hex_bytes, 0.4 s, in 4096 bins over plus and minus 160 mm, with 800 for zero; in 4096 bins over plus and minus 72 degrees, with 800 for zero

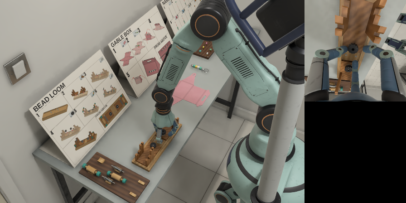R 42 1027 834, 1 100 0, 65 -1 -76, 44, tips 0 -30 146, 26 15 146, -26 15 146. Base. Camera 1070, 0 71 71, 100 0 0

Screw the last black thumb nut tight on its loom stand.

8138678067FA7FB7B5AF0800800800800800800800800800800800800
